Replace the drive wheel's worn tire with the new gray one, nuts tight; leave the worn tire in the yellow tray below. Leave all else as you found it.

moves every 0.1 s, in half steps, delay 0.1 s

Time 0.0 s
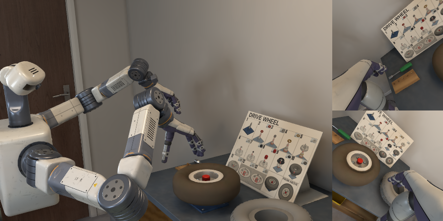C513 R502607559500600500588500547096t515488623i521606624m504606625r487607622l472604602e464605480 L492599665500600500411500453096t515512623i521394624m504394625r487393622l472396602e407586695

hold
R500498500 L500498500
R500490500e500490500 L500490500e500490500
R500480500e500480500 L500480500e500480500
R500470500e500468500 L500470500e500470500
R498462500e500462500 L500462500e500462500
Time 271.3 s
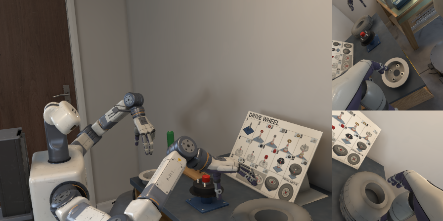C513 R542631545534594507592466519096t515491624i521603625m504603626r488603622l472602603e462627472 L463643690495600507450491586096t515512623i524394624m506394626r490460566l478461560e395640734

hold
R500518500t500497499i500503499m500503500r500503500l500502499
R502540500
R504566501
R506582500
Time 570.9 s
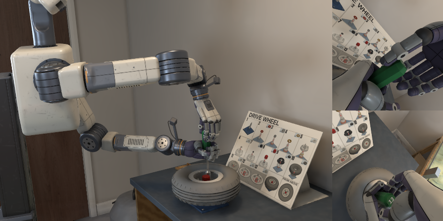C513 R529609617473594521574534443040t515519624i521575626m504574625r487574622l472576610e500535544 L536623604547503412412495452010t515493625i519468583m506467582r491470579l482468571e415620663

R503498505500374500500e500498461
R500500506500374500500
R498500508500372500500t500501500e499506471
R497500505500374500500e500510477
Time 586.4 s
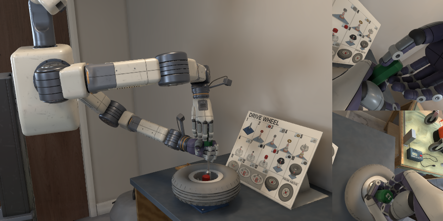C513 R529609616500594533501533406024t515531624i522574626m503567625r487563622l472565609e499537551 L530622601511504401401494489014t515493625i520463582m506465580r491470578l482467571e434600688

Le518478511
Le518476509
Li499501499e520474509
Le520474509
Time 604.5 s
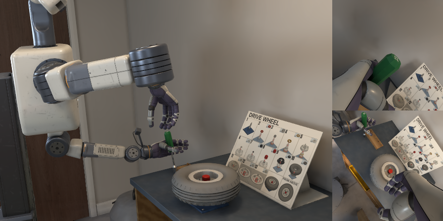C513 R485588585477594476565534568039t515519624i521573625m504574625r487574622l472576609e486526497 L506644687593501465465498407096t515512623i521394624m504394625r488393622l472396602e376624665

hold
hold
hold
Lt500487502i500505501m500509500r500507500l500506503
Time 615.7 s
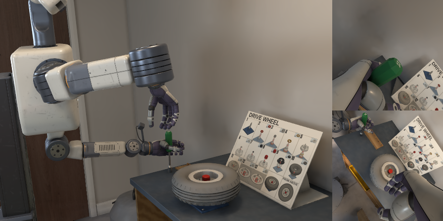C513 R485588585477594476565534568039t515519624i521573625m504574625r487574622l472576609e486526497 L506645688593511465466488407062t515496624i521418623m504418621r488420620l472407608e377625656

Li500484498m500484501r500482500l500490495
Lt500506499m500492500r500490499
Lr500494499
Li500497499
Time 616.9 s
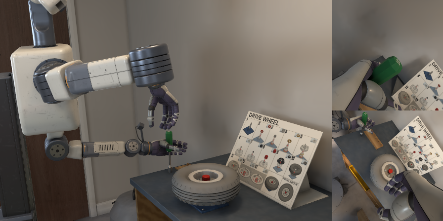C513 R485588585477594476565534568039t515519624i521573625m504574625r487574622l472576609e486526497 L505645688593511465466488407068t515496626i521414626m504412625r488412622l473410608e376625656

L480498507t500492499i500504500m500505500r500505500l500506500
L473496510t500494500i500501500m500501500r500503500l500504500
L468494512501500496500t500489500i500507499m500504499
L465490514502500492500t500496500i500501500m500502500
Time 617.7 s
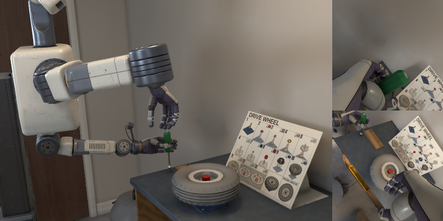C513 R485588585477594476565534568039t515519624i521573625m504574625r487574622l472576609e486526497 L494640692593504465465495407045t515483624i521423625m504422625r488420622l472418609e363621668

L484490504504500491500
hold
hold
hold
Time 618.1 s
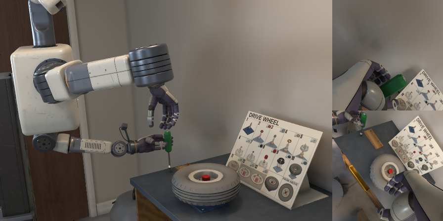C513 R485588585477594476565534568039t515519624i521573625m504574625r487574622l472576609e486526497 L491639693593500465465500407050t515486624i521421625m504421625r488420622l472418609e361620670

hold
hold
Lt500489500i500511500m500510500r500511500l500512500
Lt500488500i500512500m500512500r500512500l500513500
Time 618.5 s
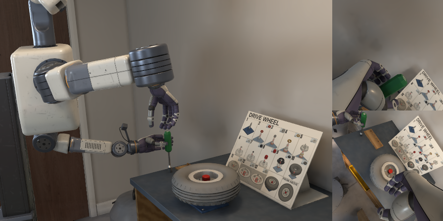C513 R485588585477594476565534568039t515519624i521573625m504574625r487574622l472576609e486526497 L491639693593500465465500407049t515485624i521421625m504421625r488421622l472419609e361620670

Lt500488500i500512500m500512500r500512500l500512500
Lt500497499i500502500m500501500l500504500
Lt501484495i500508498m500503498r500504500l500503500
Lt503467487i499516495m500507497r500505498
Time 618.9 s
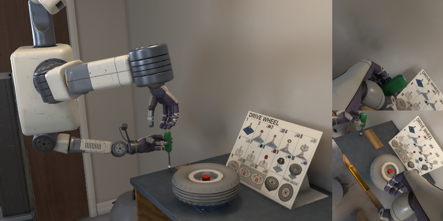C513 R485588585477594476565534568039t515519624i521573625m504574625r487574622l472576609e486526497 L491639693593500465465500407028t515475624i521432625m504432625r488433622l472432609e361620670

L500498500t505458479i499523491m500512495r500508497
Lt505461481r501509497
Lt504461481i500525490m501514495r501508498l500502500
L500500500t502463482m501513496
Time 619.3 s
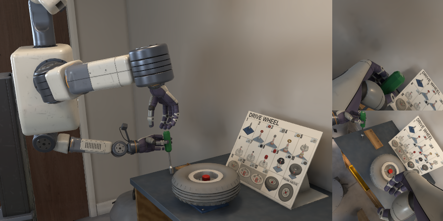C513 R485588585477594475565534568039t515519624i521573625m504574625r487574622l472576609e486526497 L491638693593500465465500407021t518469623i520434625m503433624r487435621l472434609e361620670

Lt500463482i499524491m501512496
Lt499465484i497521493m500510497
Lt499468486i498519493m500509497r501505499
L500498500t498471488i499518494m500508497
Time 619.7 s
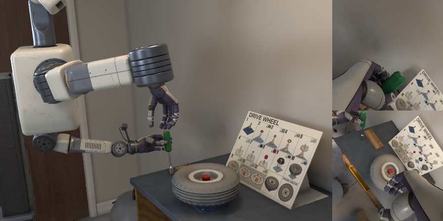C513 R485588585477594475565534568039t515519624i521573625m504574625r487574622l472576609e486526497 L491639693593500465465500407021t518470623i521434625m504434624r487435621l472436609e361620670

L500492500t498473489i500517494
L500482498502502500500t497474490i499516495m501507498
L507468489506506501500t497475491i499515495
L515454475514514503500
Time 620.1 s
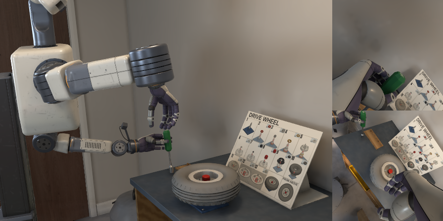C513 R485588585477594476565534568039t515519624i521573625m504574625r487574622l472576609e486526497 L491636693593501464464500407021t517471623i521435625m504434625r488434622l472436609e361619670

L528438456521526505500t497476491i500514495
L538428440529536507500i500513496m500506498
L548422426537546508500
L552422416543552509500t498474491i499514496m500507498
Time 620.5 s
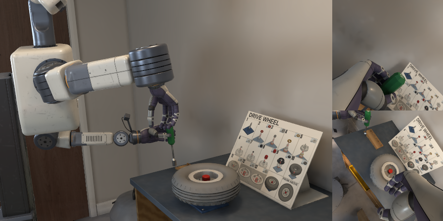C513 R485588585477594476565534568039t515519624i521573625m504574625r487574622l472576609e486526497 L497624683584511447446513417022t516471624i521435625m504434625r488434622l472436609e364616683

L556430417545552511500
L556444426545546516500
L557474447546536522500
L557504469548526529500t498476491i500512496m501506497
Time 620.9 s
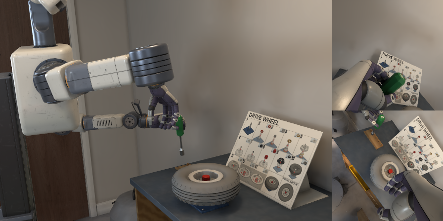C513 R485588585477594475565534568039t515519624i521573625m504574625r487574622l472576609e486526497 L508613666561538430421528446022t515472624i520435625m504434625r488434622l472436609e381606705

L556542498553514536500
L559570519556504539500t498478492i500511496
L560588530556498541500t498475491i500512496m500506498
L562594532556496541500t498473490i500513496m500507498r500506498
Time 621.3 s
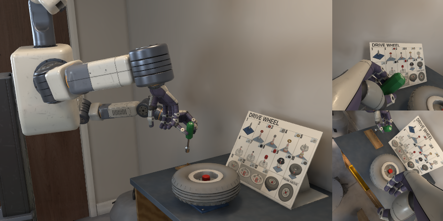C513 R485588585477594475565534568039t515519624i521573625m504574625r487574622l472576609e486526497 L518624667541573446410523463022t515472624i521436625m505434624r488434622l472436609e400601708

L562598532557496544500t499471489i500514496
L562598531557494544500
L560598530554494541500t499472489
L557598527552496538500t499473490i499513495
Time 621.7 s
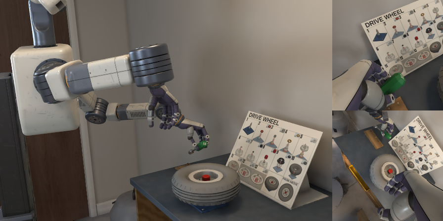C513 R485588585477594475565534568039t515519624i521573625m504574625r487574622l472576609e486526497 L530645675516597480406509466022t515472624i521435625m504434625r487434622l472436609e422601699

L546594522544496530500t498474491i499513496
L535586515535498524500t498475491e577486433
L520576509521498514500i500512496
L511562505511500507500t498476491m500506497
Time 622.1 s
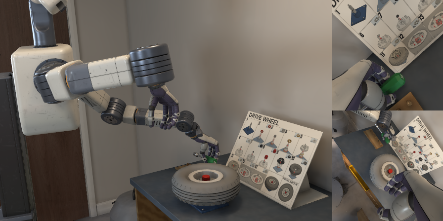C513 R485588585477594475565534568039t515519624i521573625m504574625r487574622l472576609e486526497 L538663680496600508406499466022t515472624i521435625m504434625r487434622l472436609e438598686

L501548502r501506498
L500532500502500500500
L498518500t498474491i499513496m500507498
L500510498t499472490
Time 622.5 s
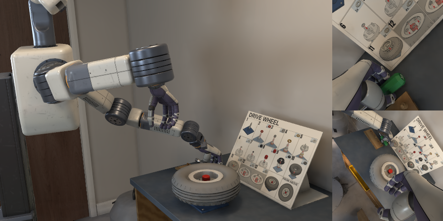C513 R485588585477594475565534568039t515519624i521573625m504574625r487574622l472576609e486526497 L538672681494599511406498465022t515472624i521435625m504434624r488434622l472436609e440598681

hold
hold
Lt499474490
hold
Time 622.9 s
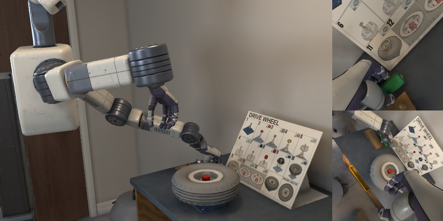C513 R484588585477594476565534568039t515519624i521573625m504574625r487574622l472576609e486526497 L539672681494599511406498466022t515471624i521436625m504434625r488434622l472436609e440598681

hold
L498506500t499486496i500507498m500504499r500503499
Lt500499500i500501500m500501500r500501500
Lt500502500i500498500m500498500r500498500l500498500
Lt500504500i500496500m500496500r500496500l500495500
Lt500510500i500490500m500491500r500493500l500488500
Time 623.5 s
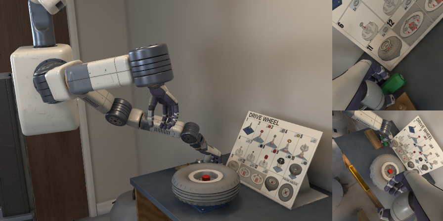C513 R485588585477594476565534568039t515519624i521573625m504574625r487574622l472576609e486526497 L539672681494599511406499466025t515473624i521434625m504432625r487432622l472435609e441598681

Lt500512501i500488501m500491500r500491500l500488500
Lt500514501i500488501m500495500r500495500
Lt500515501i500489501m500499500
Lt501517501i501490501
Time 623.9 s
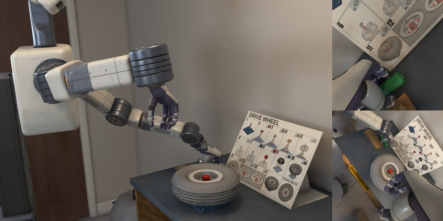C513 R485588585477594476565534568039t515519624i521573625m504574625r487574622l472576609e486526497 L539672681495599511406499466034t515474623i521426625m504423625r487423622l472422609e441598681

Lt501518501i501491501
Lt501519501
Lt500520501
Lt500521501
Lt500522501
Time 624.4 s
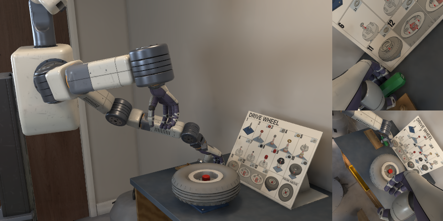C513 R485588585477594475565534568039t515519624i521573625m504574625r487574622l472576609e486526497 L540672681495599512406500466038t515476623i521422625m504424625r487423622l472422609e441598681

Lt500523501
L491506496t500524501i500496501
L491504496t500525501
L489500495t500526500i500498500
L487488495t500527500
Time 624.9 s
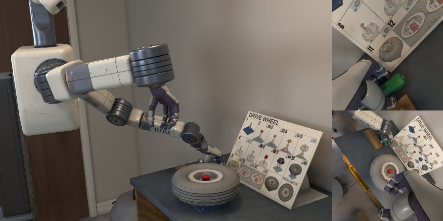C513 R485588585476594475565534568039t515519624i521573625m504574625r487574622l472576609e486526497 L540672681495599512406500466040t515477624i521420626m504424625r487423622l472422609e441598681

L486470492t500527499i501500500
L482452491t501525499i500504500
L487430495t500497500i500505500
L485420494t500483501
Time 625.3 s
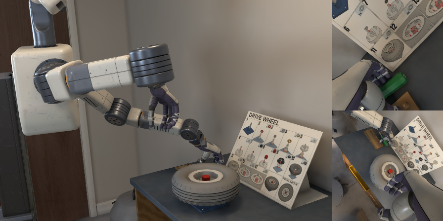C513 R484588585477594476565534568039t515519624i521573625m504574625r487574622l472576609e486526497 L537665680494599511406499465065t516503624i521421626m504424625r487423622l472422609e438598686

L476418488t500482501i500502500e478490544
L460416477t500489500e472492544
L442414469e466496543
L431416464e466498537
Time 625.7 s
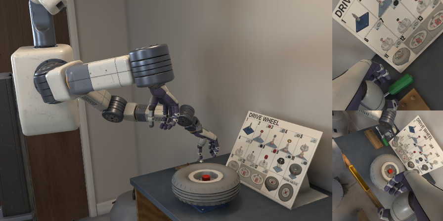C513 R485588585476594476565534568039t515519624i521573625m504574625r487574622l472576609e486527497 L532648677494599511406499465045t515484625i521424626m504424625r487423622l472422609e432597694

L431422464t500499500e469498531
L442434469e478496523
L457452476
L474472487
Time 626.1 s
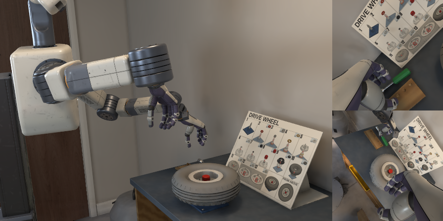C513 R484588585477594476565534568039t515519624i521573625m504574625r487574622l472576609e486526497 L519633670495599511406499466044t515483625i521424626m504424625r487423622l472422609e427596699

L489488493
hold
hold
hold
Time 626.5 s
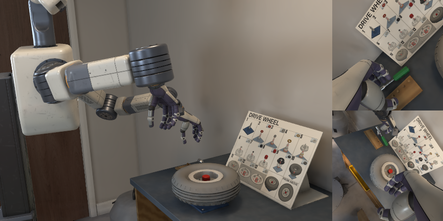C513 R485588585477594476565534568039t515519624i521573625m504574625r487574622l472576609e486526497 L516630669494599511406498465044t515483625i521424626m504424625r487423622l472422609e427596700

L500500500
hold
hold
hold
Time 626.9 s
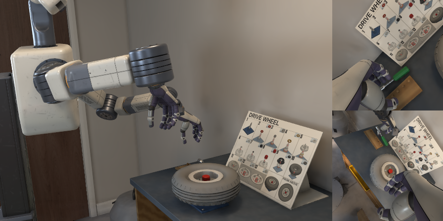C513 R485588585477594476565534568039t515519624i521573625m504574625r487574622l472576609e486526497 L516630669494599511406498465044t515483625i521424626m504424625r487423622l472422609e427596700

hold
hold
hold
hold
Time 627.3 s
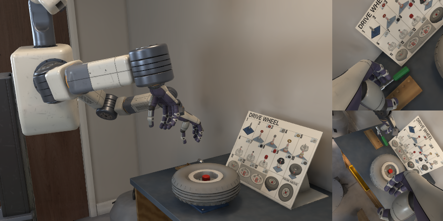C513 R485588585477594476565534568039t515519624i521573625m504574625r487574622l472576609e486526497 L516630669494599511406498465044t515483625i521424626m504424625r487423622l472422609e427596700

done
